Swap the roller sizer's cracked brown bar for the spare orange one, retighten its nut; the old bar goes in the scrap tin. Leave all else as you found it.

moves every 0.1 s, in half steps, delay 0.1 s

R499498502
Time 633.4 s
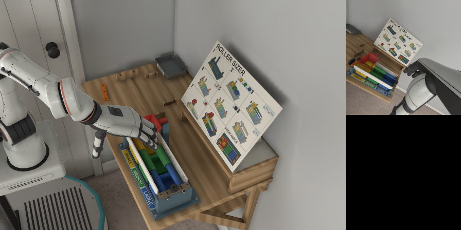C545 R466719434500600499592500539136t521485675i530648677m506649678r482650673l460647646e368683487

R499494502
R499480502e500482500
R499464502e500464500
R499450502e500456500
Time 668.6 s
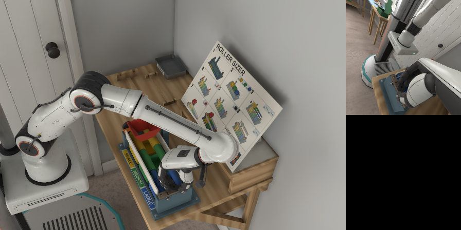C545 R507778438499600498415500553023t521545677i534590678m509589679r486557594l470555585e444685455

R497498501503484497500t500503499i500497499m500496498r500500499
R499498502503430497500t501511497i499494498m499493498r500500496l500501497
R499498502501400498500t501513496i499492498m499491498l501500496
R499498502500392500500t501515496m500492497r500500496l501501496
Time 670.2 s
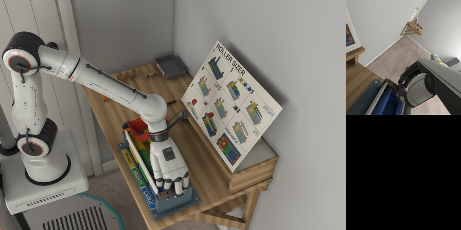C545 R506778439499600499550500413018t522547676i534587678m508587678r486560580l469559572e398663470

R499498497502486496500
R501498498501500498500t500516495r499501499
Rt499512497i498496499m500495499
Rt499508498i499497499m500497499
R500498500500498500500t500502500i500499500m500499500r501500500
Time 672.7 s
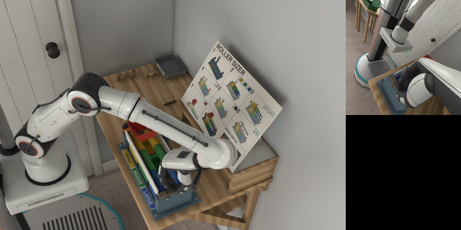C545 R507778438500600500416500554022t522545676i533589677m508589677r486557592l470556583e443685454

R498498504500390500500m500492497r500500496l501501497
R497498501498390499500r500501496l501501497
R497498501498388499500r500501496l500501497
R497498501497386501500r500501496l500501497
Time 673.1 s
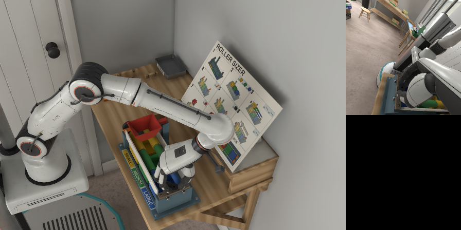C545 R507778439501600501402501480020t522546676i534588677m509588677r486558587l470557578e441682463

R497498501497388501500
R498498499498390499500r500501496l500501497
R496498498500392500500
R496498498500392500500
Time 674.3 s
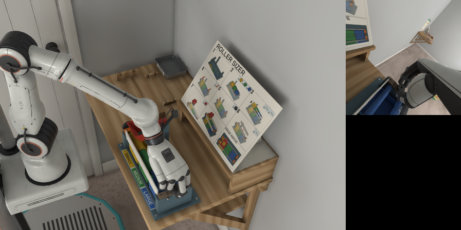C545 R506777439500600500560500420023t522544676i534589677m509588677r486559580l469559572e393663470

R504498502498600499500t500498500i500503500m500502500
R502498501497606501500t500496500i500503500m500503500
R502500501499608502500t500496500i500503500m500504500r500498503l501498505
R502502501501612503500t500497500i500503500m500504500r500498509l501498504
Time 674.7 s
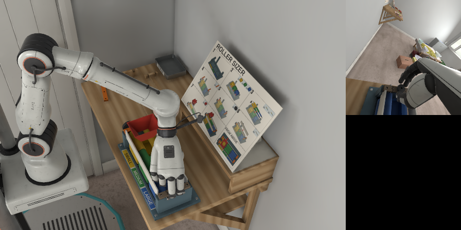C545 R507777439501600500496500400029t522541676i533592677m509591677r486559580l468559572e410666471

R503502499501612503500t500498500r500499507l501497505
R503502499501612503500i500502501r500500504l501499506
R501502498501612503500r500500503l501499505
R500502500502612501500r500500503l501500505
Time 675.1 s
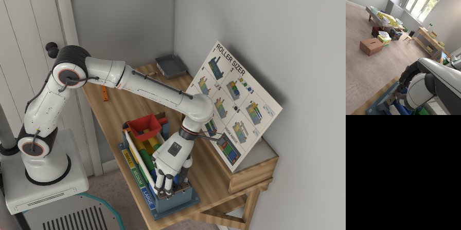C545 R507777439501600499424500435035t522538676i534595678m509595677r486557588l469556579e432675469

R499500497502612501500m500501501r500500503
R499500497502612501500t500501501i500497500m500499501r500500504l500500502
R499500497503610499500t500506501i500491500m500493501
R498500499503606499500t500504500i500496500m500496500
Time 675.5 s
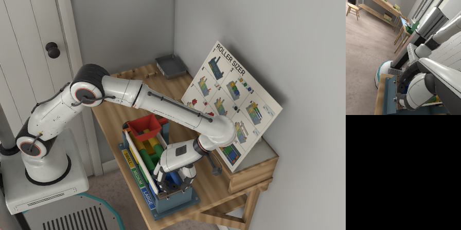C545 R507777439500600498401500512036t522538676i534595678m509596678r486557592l470556584e444684460

R496498498503574499500t500506499i500496499m500496499r500500499l501500499
Rt500511497i499495498m500495497r500500496l501501497
R499498502503470497500t501516495i499491497m500492496r500500496l501501496
R499498502503422499500t501513496m500494498r500500496l501501496
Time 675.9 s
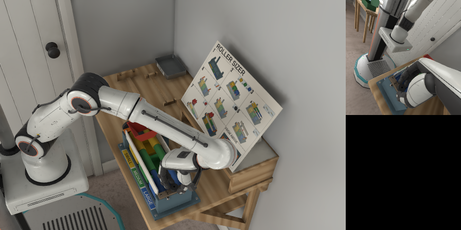C545 R507778438499600499420500561022t522545676i534589678m509589677r486557592l470556583e443685453

R500498504500398500500t500510497i499493498r500500496l501501497
R498498504500392500500t500512497m500494499r500501496l501501497
R498498504500388500500t500513496i498492498m500494498r500501496l500501497
R497498501497388501500r500501496l500500497
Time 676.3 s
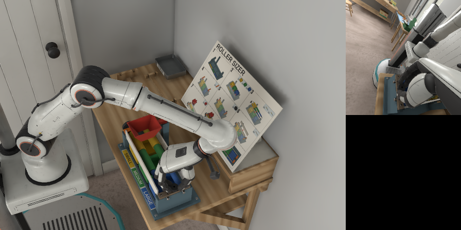C545 R507778439500600501400500498019t523547675i534588677m509588677r486557587l470557578e443683461

R497498501497388501500r500501496l500501497
R497498501498388499500t500514496r500501496l500501497
R497498501498390499500
R498498499498390499500r499502498l500501498
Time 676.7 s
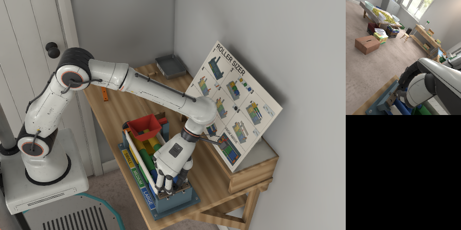C545 R507778439500600501435500424019t522547675i533588677m509587677r486559582l470559574e430674470

R498498499499392497500
R496498498501394498500
R496498498501400498500
R498500499501402498500
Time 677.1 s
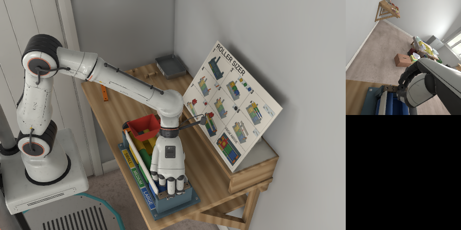C545 R507778439499600500511500401019t522546676i533587677m509587677r486560580l469560572e407665471

R498498499500422496500
R498498499500462496500
hold
Rt500512496i499494498m500496498r500501499
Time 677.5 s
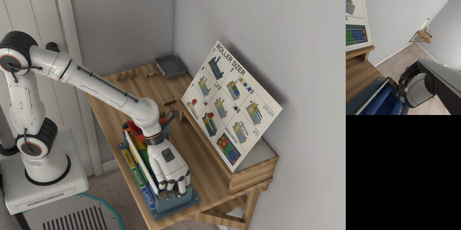C545 R506777439500600500561500421019t522547676i533587677m509587677r486560580l469560572e392663470

Rt500509498i499496499m500497499
R501498498500500500500t500505499i500498500m500498500
R501498498500496500500t500501500i500499500m500499500r500499500
R500498500500514500500t500499500i500501500m500501500
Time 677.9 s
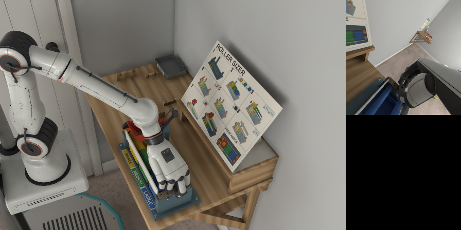C545 R506777439500600500561499421020t522546676i533588678m509588677r486561579l469560572e392663470

R500498500500552500500i500502500m500502500
R500498500500584500500t500499500i500502500m500502500
R502498501499596502500t500498500i500502500m500503500
R503500499499600502500t500495500i500505500m500505500r500500504l500499502
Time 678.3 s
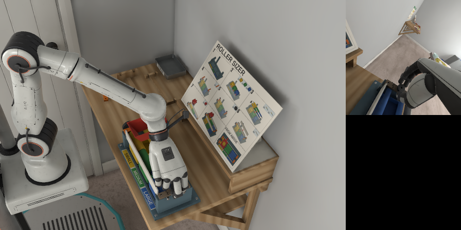C545 R506777439501600500531500405025t521543676i534590678m509589677r486560580l469560572e400663470

R503502499499600502500t500494500m500505500r500499505l501497508
R502502501501600503500t500496500r500498511l500498505
R499502502501600503500i500501500r500498508l501497505
R500502500501600503500t500505500i500496500m500496500r500499508l501499507
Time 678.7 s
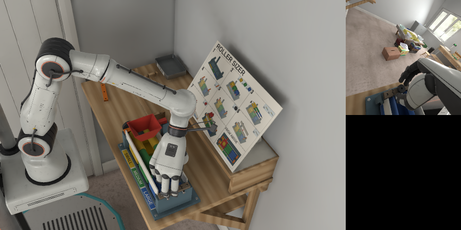C545 R507777439502600499459500409035t521538676i534595678m509595677r486558586l469557578e421670471

R501502498501600503500t500511500i500490500m500490500l501499506
R501502498501586503500t500503500i500499500m501500500r500500502
R498502499502552501500i500499500m500500501
R497502501502506501500t501502499i499497499m500498499
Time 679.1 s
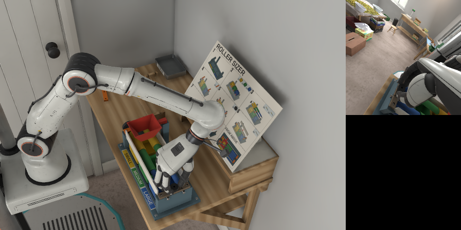C545 R507777439500600498409499458023t521545676i534589678m509590678r486557594l470555584e438679467

R496500500502452501500t501511497i499492498m499493498r500500497l500501497
R497498501502414501500t501517496i499490498m500491497r500500496l501501496
R497496503501400498500t501517495i499490497m500492497r500500496
R496496500501398498500r500500496l501501496
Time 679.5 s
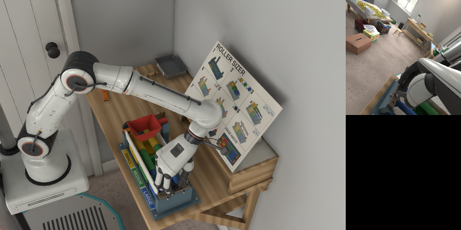C545 R507778439500600500423500436020t522546676i534587678m509588677r486557591l470556582e434676469

R496496500500398500500r500500496
R496496500498398499500i498493498r500500496l500501497
R496496500499400497500r500501496l500501497
R496496498501400498500
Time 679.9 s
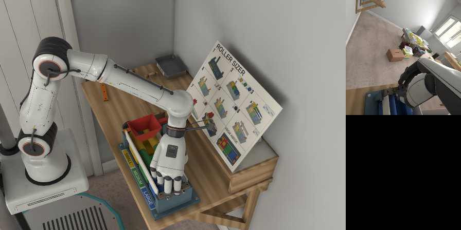C545 R507778439499600500488500401019t523546676i534586677m509587677r486557586l470557578e414667471

R496496498501400498500t499516496m500494498r499501496l500501497
R496496498501416498500
R496494498502454496500t499516495r499501497l500501497
R499492497500486496500
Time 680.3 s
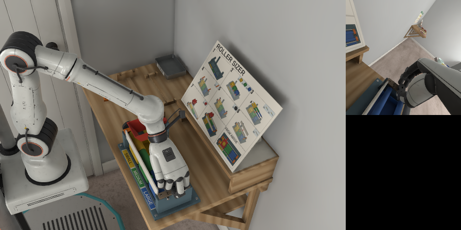C545 R506778439499600500555501417019t523547676i534587678m509588677r486558582l469559574e395663470

R499490497499498497500r500502498
hold
R499490497
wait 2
R501494498500498500500t499510497i499494498m500495498r500501500
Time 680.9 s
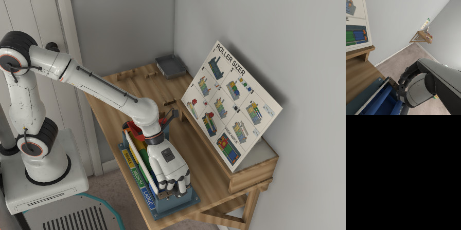C545 R506777439500600500561500421019t523547676i534587678m509588677r486560579l469559572e392663470

R501496498500502500500t500502500i500499500m500499500r500501500
R501496498501536498500t500499500i500501500m500501500r500499500
R500498500500574500500t500499500i500502500m500502500r500499500
R500500500497596501500t500499500i500502500m500502500
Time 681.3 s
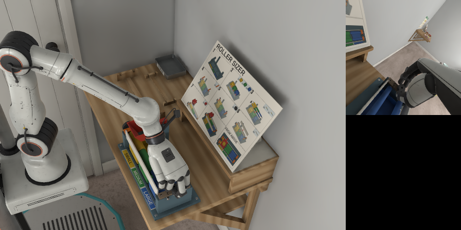C545 R506777439500600501553500415022t523544677i534588678m509588678r486560580l469559572e394663470

R502500501497602501500t499500500i500498500m500499500r500499506l501498506
R502502501499602502500i500495500m500496500r500498514l501496513
R502504501501604503500m500495500
R500506500501578503500t500502500i499499500m500500499
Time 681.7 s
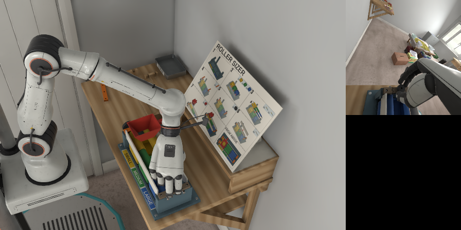C545 R507777439502600500482500402023t522543677i534587678m509589678r486558587l470556579e414667471

R499506502500538504500t501510498i499497499m500497498r500500499l500501499
R497502503501480503500t501516496i498493498m500493497r500500496l501500496
R496500500502428501500t501517495i498491497m500491497r500500496l501501496
R494498500502402501500t501517495i498490497m499490497r500500496l501501496
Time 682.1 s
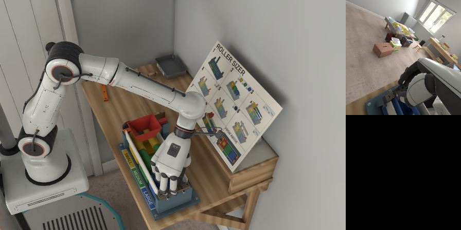C545 R507777439500600499456500410020t522546676i534587678m509589678r486557591l470556583e423670471

R493498501500394500500r500500496l501501496
R493498501501396498500i499491497r499501496
R494498500501400498500t500518495m500492497r499501496l500501497
R494498500501420498500r500501496l500501497
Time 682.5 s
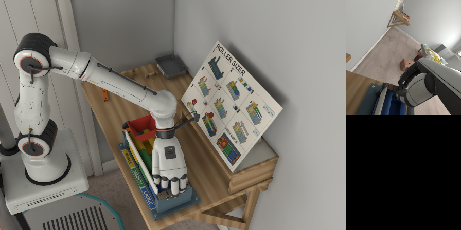C545 R507777439499600500528500404019t522546676i534585678m508588678r486558586l470557578e402664470

R494496500502458496500
R496494498r500501497l500501497
R496494498
R496494498r499502498
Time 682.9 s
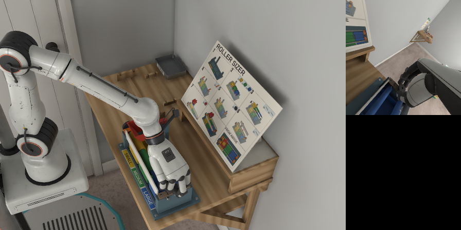C545 R507777439500600500561500421019t521546676i534585678m509588678r486559582l470558574e392663470

hold
hold
R500500500
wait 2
R499480502
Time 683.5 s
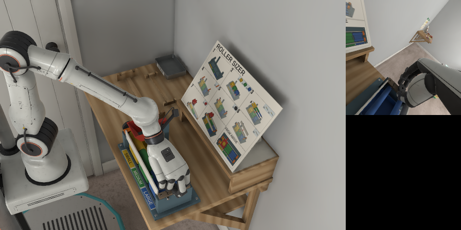C545 R506776439501600501561500420019t521546676i534585678m509588678r486560580l469559573e392663470

R498460504
R493440512
R486430524
R475424544499502502500
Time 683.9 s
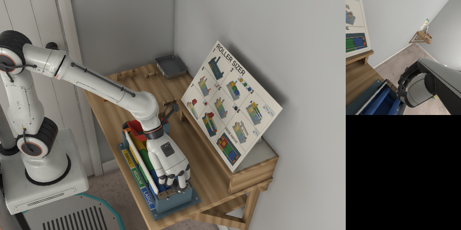C545 R506769440501600500561500420019t521546676i534585678m509588678r486560580l469559573e387662470

R465426563
R456436579499502502500
R454450585
R451462592501502503500
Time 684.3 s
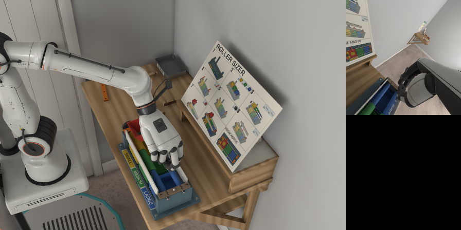C545 R499753452501600499559499419019t521546676i534585678m509588678r486560580l469559573e375663470

R448470593
R447478595503502503500
R447486595503502503500
R448492598503502503500
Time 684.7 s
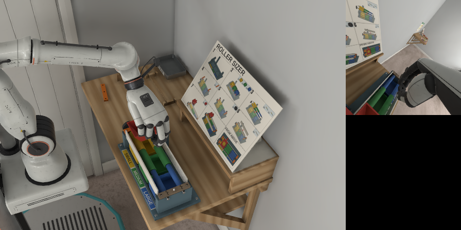C545 R488746472502600499558498418019t521546676i534585678m509588678r486560580l469559573e368665464

R446496597503502503500
R446504599503502503500
R446510597503502503500
R449518596503502503500t503518494i498493497m500491496r500501499l500501499
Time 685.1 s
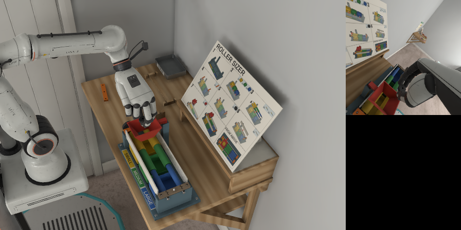C545 R476745493502600499556498417019t521546676i534585678m509588678r486560580l469559573e370665459

R450522594503502503500
R448530593503502503500
R450536589503502503500
R451544586503502503500
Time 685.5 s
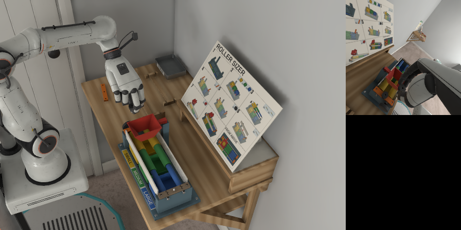C545 R465750514502600499554498416019t522546676i534586677m509588678r486561579l469560572e379663461

R454550585503502503500
R455560581
R458570575503502503500
R461578566
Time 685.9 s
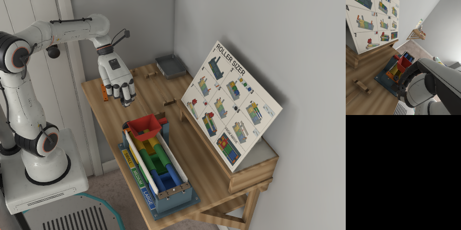C545 R455760532501600499553498415019t522547676i534586677m509588678r486561579l469560572e387662472

R466584560504502502500
R473592549
R477596538504502502500
R483594525
